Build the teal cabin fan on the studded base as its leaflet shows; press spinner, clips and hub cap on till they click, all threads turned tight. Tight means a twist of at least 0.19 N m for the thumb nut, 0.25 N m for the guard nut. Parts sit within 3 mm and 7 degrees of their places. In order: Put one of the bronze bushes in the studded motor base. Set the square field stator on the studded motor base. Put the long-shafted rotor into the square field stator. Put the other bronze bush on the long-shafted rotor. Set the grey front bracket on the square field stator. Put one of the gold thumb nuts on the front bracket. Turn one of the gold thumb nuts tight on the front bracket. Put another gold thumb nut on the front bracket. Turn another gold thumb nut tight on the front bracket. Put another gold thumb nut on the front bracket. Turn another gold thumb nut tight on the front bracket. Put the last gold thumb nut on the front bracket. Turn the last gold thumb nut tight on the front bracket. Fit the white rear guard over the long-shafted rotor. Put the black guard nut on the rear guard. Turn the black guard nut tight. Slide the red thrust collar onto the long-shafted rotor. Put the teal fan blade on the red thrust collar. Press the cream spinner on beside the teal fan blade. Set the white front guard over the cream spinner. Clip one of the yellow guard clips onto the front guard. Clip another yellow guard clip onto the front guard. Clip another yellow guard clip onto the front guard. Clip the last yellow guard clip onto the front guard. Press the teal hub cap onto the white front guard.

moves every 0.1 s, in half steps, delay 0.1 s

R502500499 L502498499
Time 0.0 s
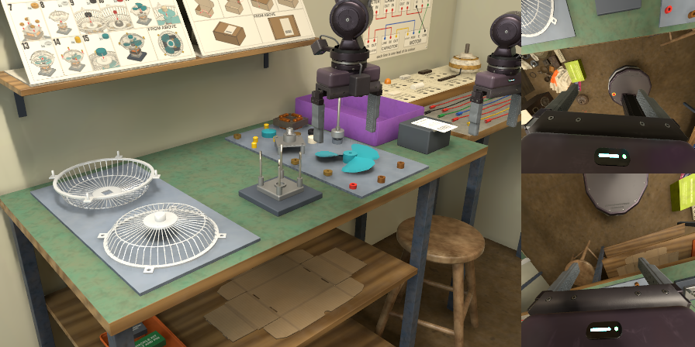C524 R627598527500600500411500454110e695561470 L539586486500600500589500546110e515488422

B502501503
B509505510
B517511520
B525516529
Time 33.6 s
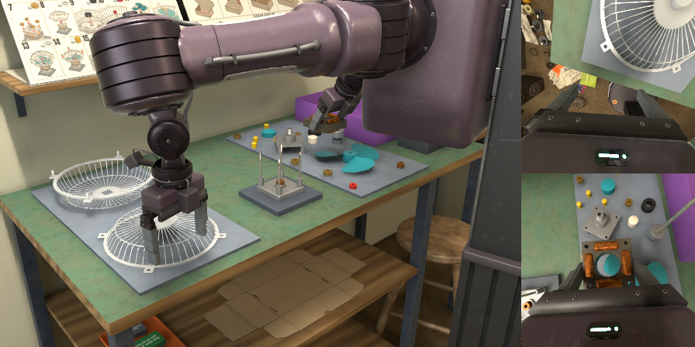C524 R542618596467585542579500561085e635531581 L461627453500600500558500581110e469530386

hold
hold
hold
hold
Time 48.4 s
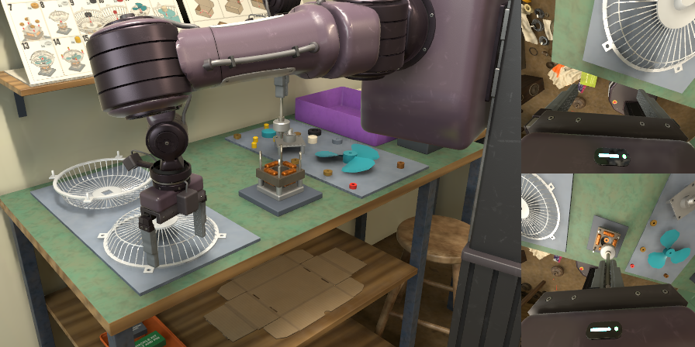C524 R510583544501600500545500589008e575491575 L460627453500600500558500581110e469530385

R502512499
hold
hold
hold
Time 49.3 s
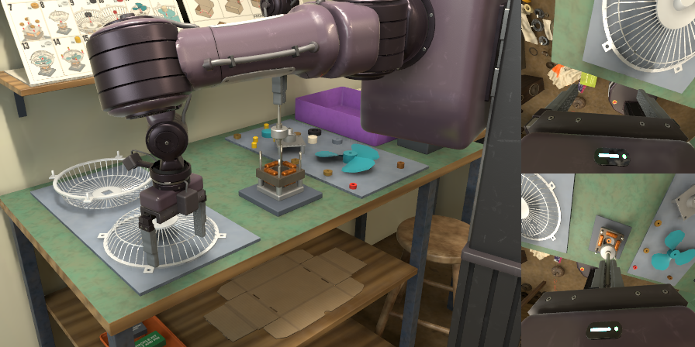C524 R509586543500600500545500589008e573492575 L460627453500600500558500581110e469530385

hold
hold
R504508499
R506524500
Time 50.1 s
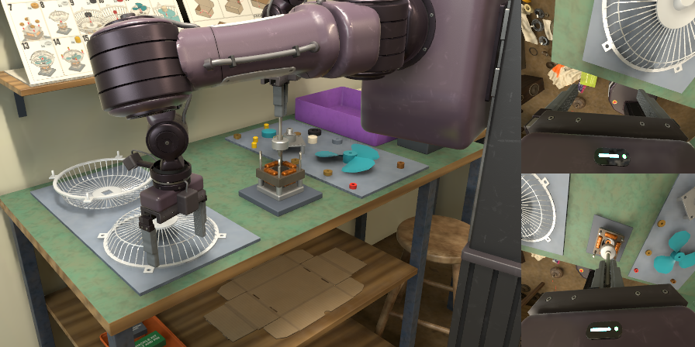C524 R510595544500600500545500589008e570497577 L461627453500600500558500581110e469530385

R504546499
R504530501
R502520501
R502516499
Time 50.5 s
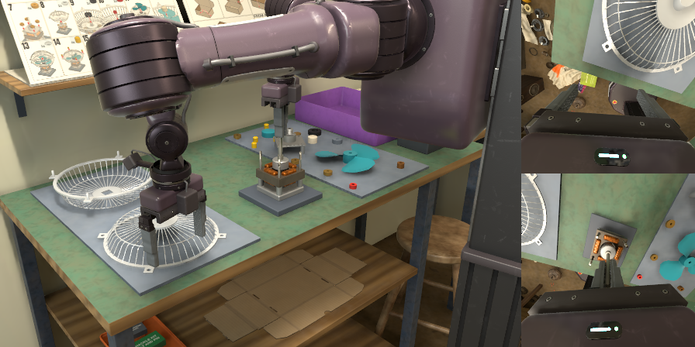C524 R510606544500600500545500589008e567502577 L460627453500600500558500581110e469530385

R504512501
R504508501
hold
hold
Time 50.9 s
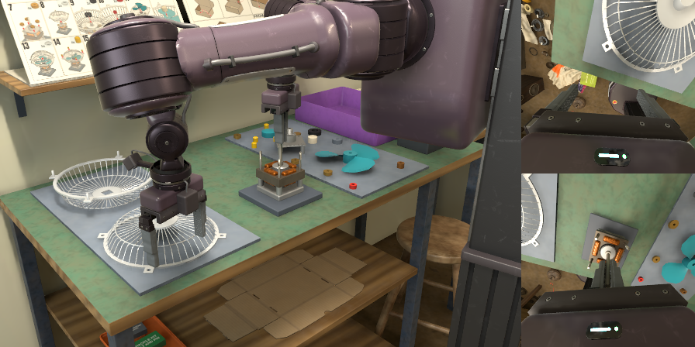C524 R510610544500600500545500589008e566504577 L460627453500600500558500581110e469530385

hold
R502502499
R502506499
R502508501
R504506501
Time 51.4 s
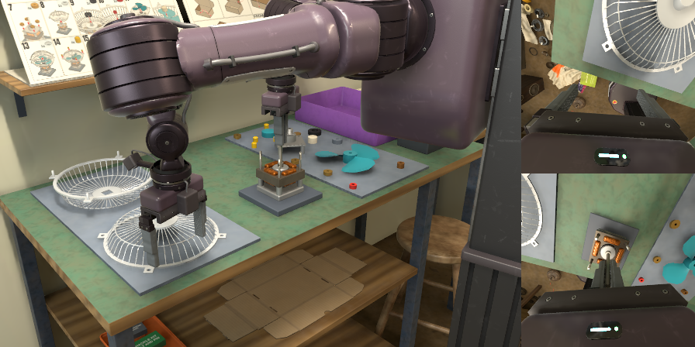C524 R510611544500600500545500589008e565504577 L461627453500600500558500581110e469530385

R504502501
hold
hold
hold
R502500501502500501510
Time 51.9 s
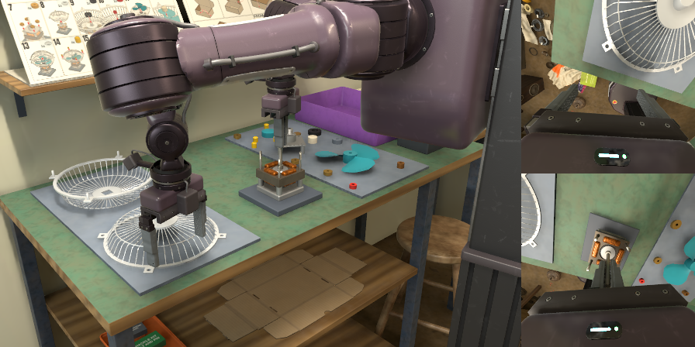C524 R510612544500600500545500589008e565505577 L461627453500600500558500581110e469530385

R502500501502500501508
hold
hold
R504498499
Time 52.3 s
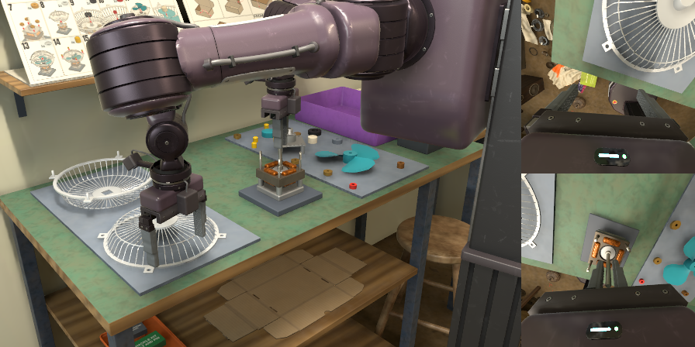C524 R510612544500600501545499589016e564505577 L460627453500600500558500581110e469530385

hold
R504494501 L497494497
R504484501 L488488490500498500500
R502464499 L473476480500492500500
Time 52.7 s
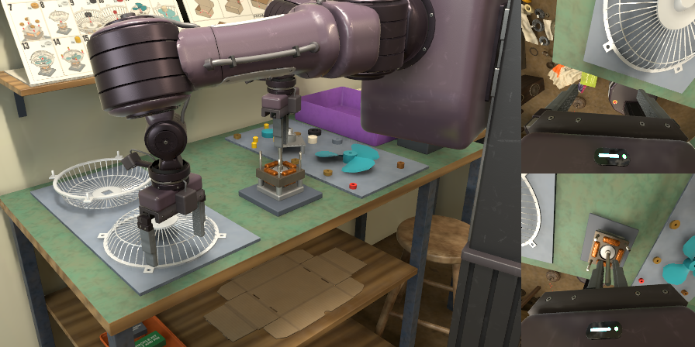C524 R510611544500600501545499589016e565505577 L460626452500600500558500582110e469530385

R502442499 L453464468500486500500
R510428509501500504518 L438454457500482500500
R522428525504500509500e558464509 L429446452499480502500
R537452544505498512500e574476517 L427444452499480502500
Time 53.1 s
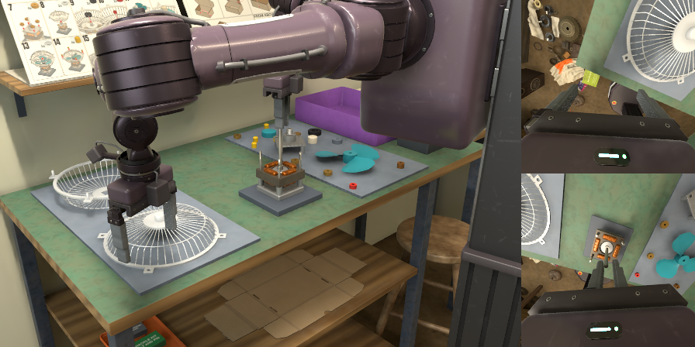C524 R511598545498600501545500589016e570499578 L447618444501600500548499588110e473528380

R549492560506496514500 L427444452500480500500
R552528565508496517500 L428446454500480500500
R545554559508494517500e577562535 L433450458498482501500e496474507
R538570549508494517500e573590534 L446460465498486501500e492466512
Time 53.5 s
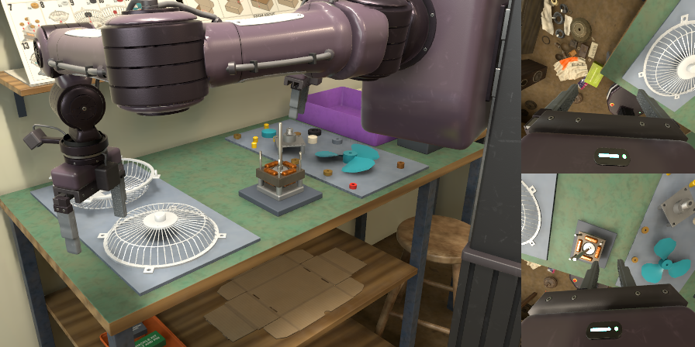C524 R521599558486599506543500590034e589499584 L431606433500600501534499594110e475526376

R536578542510494517500e576596524 L463472477499490502500e493474508
R535576531510496517500e573582513 L484486485e495488509
R533568522506496514500e566566503 Le496494507
R527554514505498512500e551544496 L502496499500500500500
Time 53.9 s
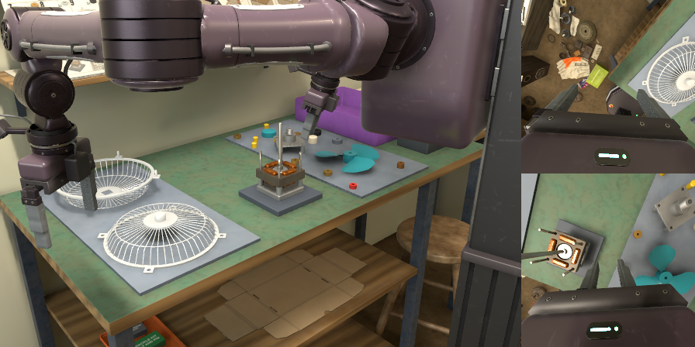C524 R528616566473596511539500592034e607519589 L423601429500600500528500596110e475521377

R517534507504500509500e532528497
R508516500
R504506499501500502500
hold
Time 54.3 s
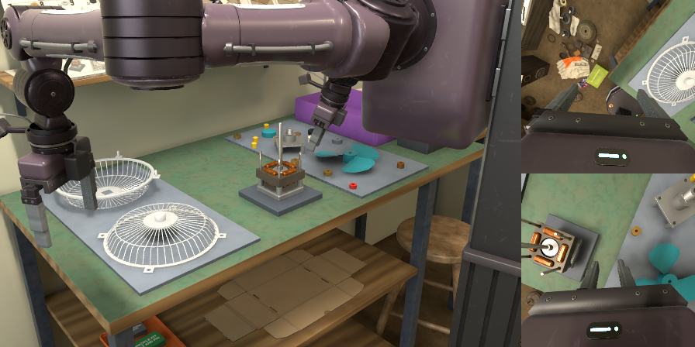C524 R531623568468594513538500592034e615526588 L423601429500600500528500596110e475520378

hold
hold
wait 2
L506498500
hold
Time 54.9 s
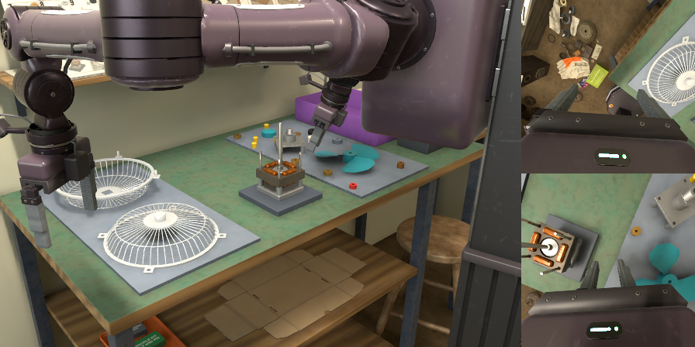C524 R531623568468594513538500592034e615526588 L423601429500600500528500596110e475520378

hold
hold
B500500497
B500500486
B500500471
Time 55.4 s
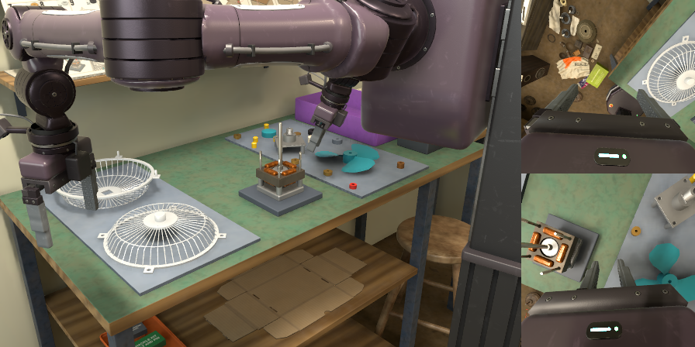C524 R531623568468594513538500592034e616526588 L424601429500600500528500596110e475521378

B500500457
B500500446
B500500438
B500500433
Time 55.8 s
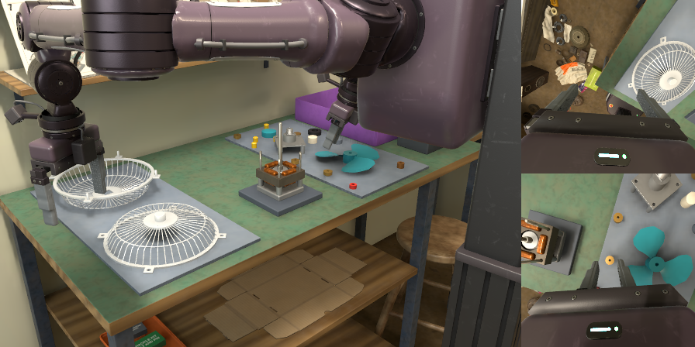C524 R545623573470594517550500587034e632526583 L421601449500600500540500592110e465521391

B500500431
B500500432
B500500436
B500500444
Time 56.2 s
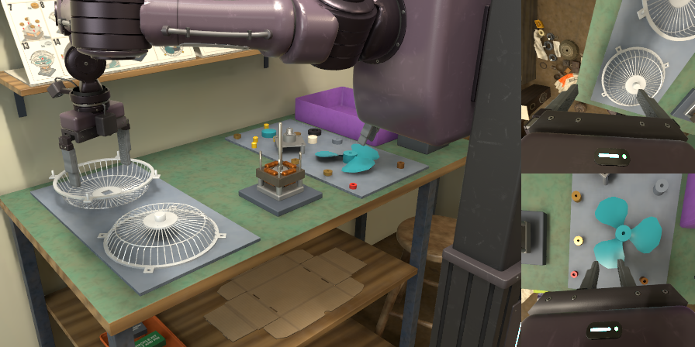C524 R570623578474594523567500575034e657526569 L423601483500600500559500581110e454521417

B500500456
B500500469
B500500483
hold
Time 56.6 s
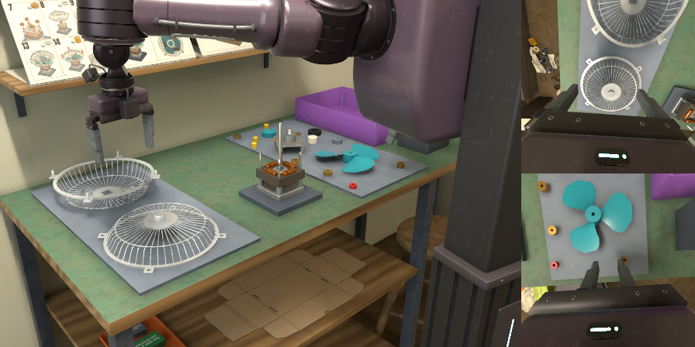C524 R588623579478594527577500564034e672526557 L428601505500600500569500572110e449521436

hold
hold
hold
hold
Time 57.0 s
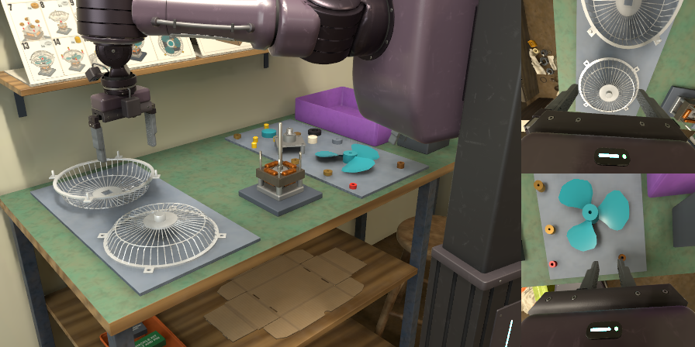C524 R588623578478594527577500564034e672526556 L428601506500600500570500571110e449521437

R514504502
R526512503501498502500
R541526508507496506500e549524454
R549536512510496509500
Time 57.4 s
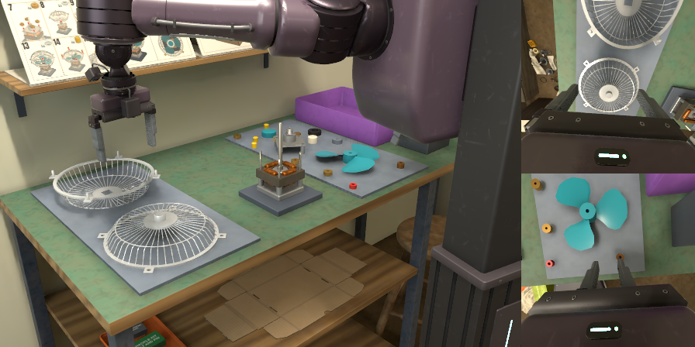C524 R591624579477594527577500564034e675527554 L428601506500600500570500571110e449521437

R536534513508496507500
R514526510505496504500
R501516504
R499504502
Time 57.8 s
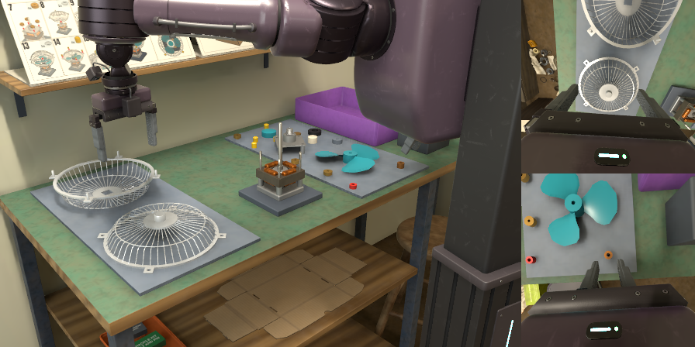C524 R598631581472591531575500567034e682530546 L429601506500600500570500571110e449521437

hold
hold
hold
hold
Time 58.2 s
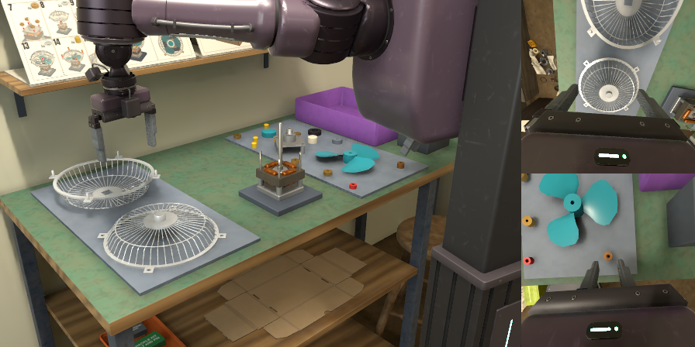C524 R597632582472591531574500567034e682531546 L428601506500600500570500571110e449521437

R497512503
R491526508
R490538512e476516526
R490544514
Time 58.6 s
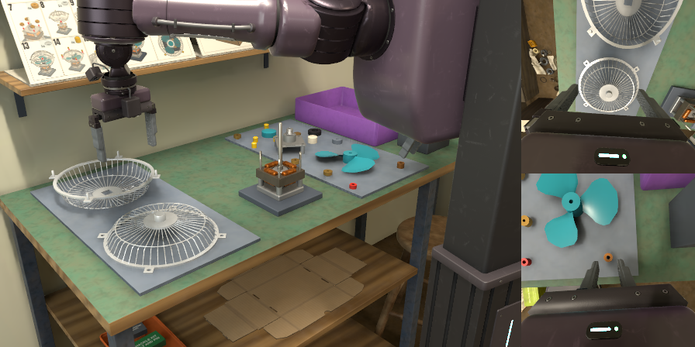C524 R596635583472591531575500567034e680531549 L428601506500600500570500571110e449521437

R491536510
R494524507
R497512503502502501500
hold
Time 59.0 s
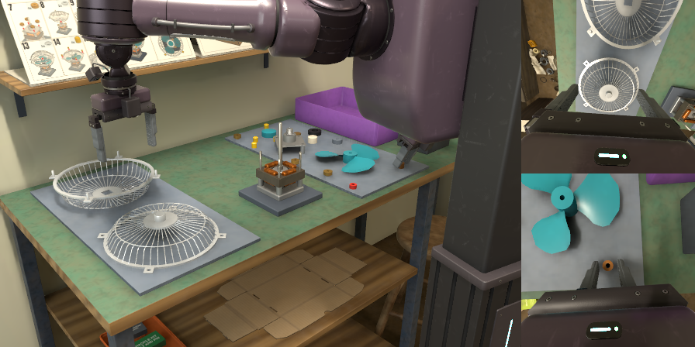C524 R594643586472591531574500567034e675535554 L428601507500600500570500571110e449521437

hold
R502498499499500502466
hold
hold
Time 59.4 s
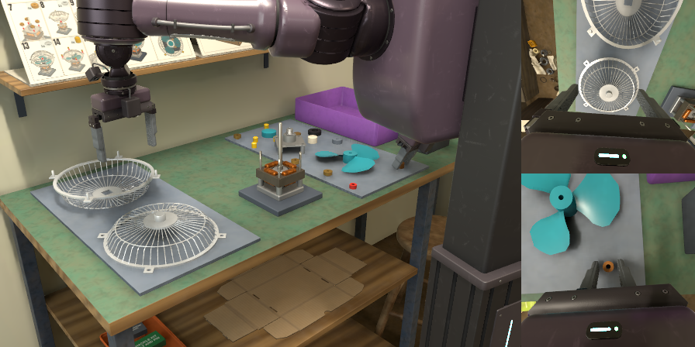C524 R594644586472591532575500566034e675535554 L428601506500600500570500571110e449521437

hold
hold
hold
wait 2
R502486499
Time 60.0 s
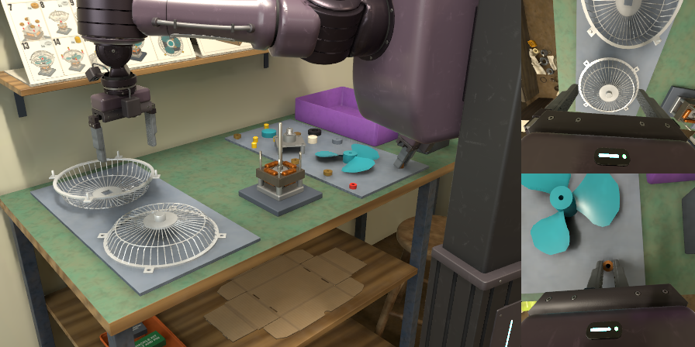C524 R594644586472591532575501566018e675535554 L428601506500600500570500571110e449521437

R498472499
R480458496
R457446492500498500500
R436438490501490498500
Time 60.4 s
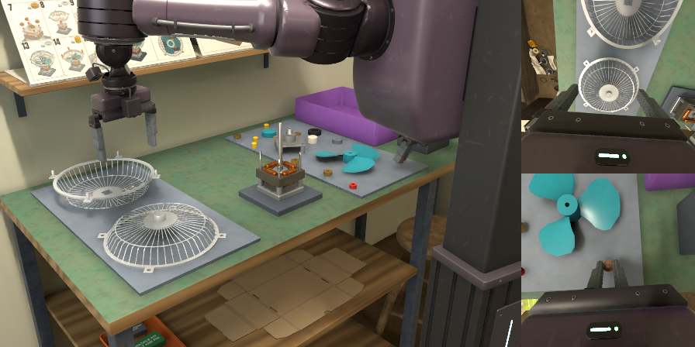C524 R592638586471590532575501566018e676533553 L428601506500600500570500571110e449521437

R423438486501482498500
R416440480500474500500e444478542
R417440476500468500500
R421438471500466500500
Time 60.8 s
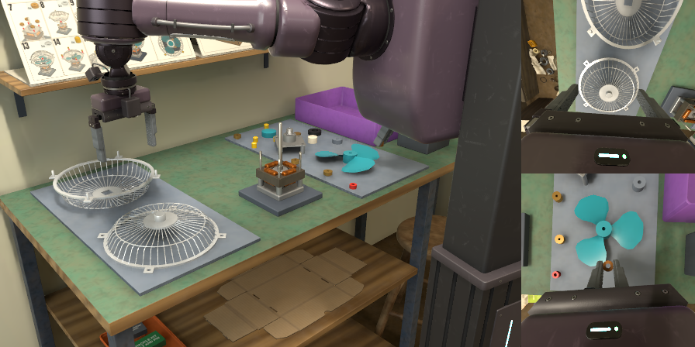C524 R575625583468591528566500575018e667530561 L428601507500600500570500571110e449521437

R425440466500468500500
R426440462500468500500
R427438458499468502500
R430438455499474502500e435468523
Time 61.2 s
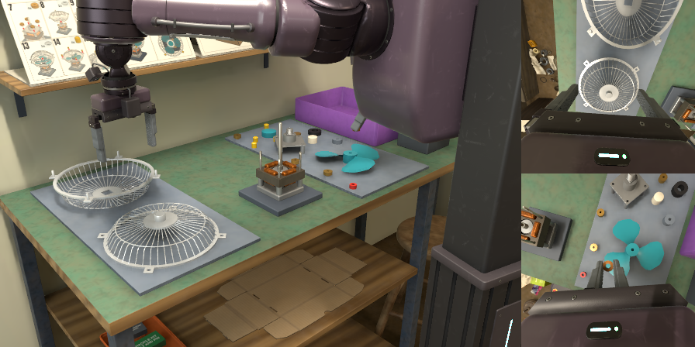C524 R558611575462591519545500589018e655525567 L428601506500600500570500571110e449521437

R433440451500484500500
R435440450500492500500
R437442446
R437444444
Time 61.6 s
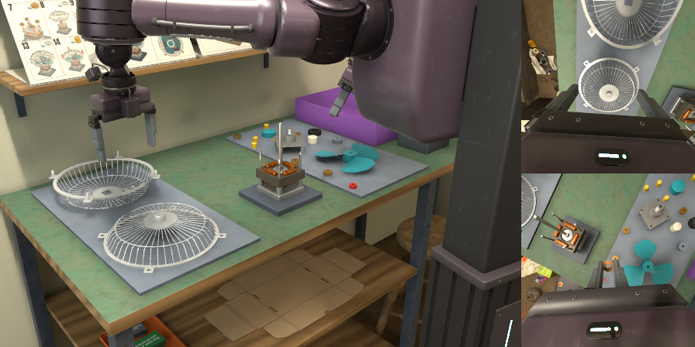C524 R542598565460591514532500595018e641518572 L428601506500600500570500571110e449521437

R438448440
R434458439e407468496
R431470438e401470488
R433490445
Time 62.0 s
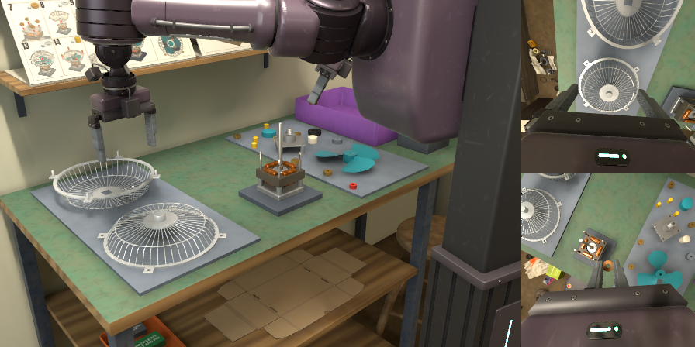C524 R527587552460591514532500595018e621511573 L428601506500600500570500571110e449521437

R444512457
R466522475
R486522490
R499512498
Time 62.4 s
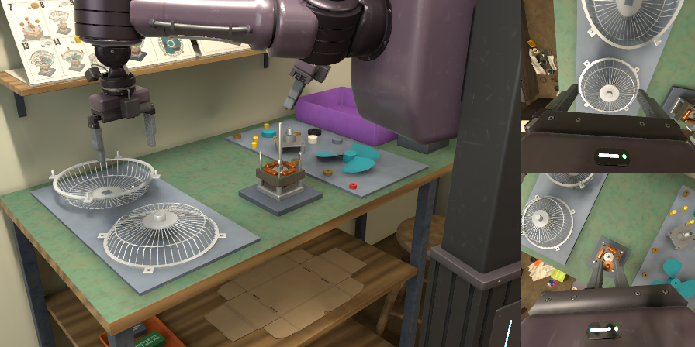C524 R514588543460591514532500595018e604510570 L428601506500600500570500571110e449521437

hold
hold
R503498497
R501500498
